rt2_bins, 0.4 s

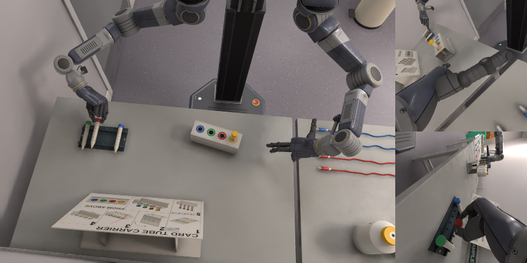R 421 -554 59, 68 -2 -74, 6 100 3, 7, tips 16 30 124, 15 62 125, 6 44 65, -10 41 58, -21 40 52. L 493 218 51, 2 7 -100, 24 97 7, 64, tips 123 -19 41, 21 -42 64, 4 -153 102, -16 -136 102, -17 -40 55. Base. Camera 913 -134 1156, -40 -2 -92, -8 100 1

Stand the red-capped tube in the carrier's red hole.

0 125 189 162 154 168 103 255 128 128 128 128 128 128 128 129 126 127 129 128 128 129 127 128 128 128 128 128 128 86 128 128 128 128 128 128 128 128 128 128 128 128 128 128 128 128 128 128
